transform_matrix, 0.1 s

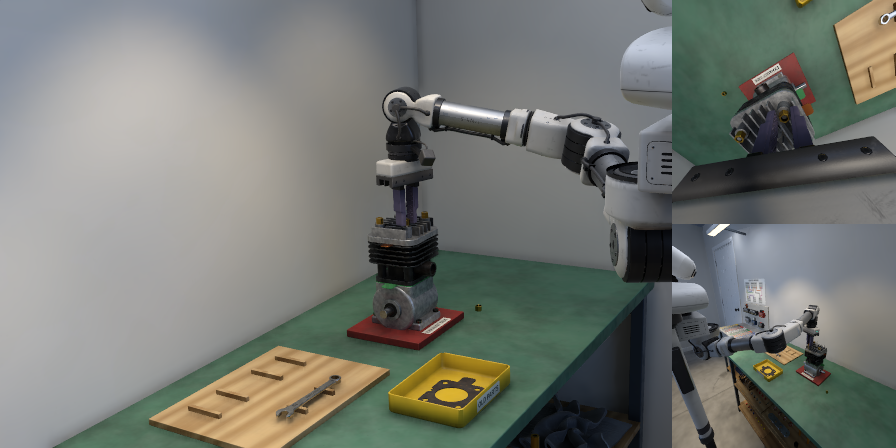R 777 -253 251, 0 0 -100, 29 96 0, 19. Base. Camera -60 1241 680, 54 -80 -25, -84 -55 -6
matrix: -0.957 0.291 -0.001 0.777 0.291 0.957 0.004 -0.253 0.002 0.003 -1.000 0.251; gripper: 0.019
base: 0.000 0.000 0.000

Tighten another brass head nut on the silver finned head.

matrix: -0.957 0.291 0.000 0.777 0.291 0.957 0.003 -0.253 0.000 0.003 -1.000 0.251; gripper: 0.000
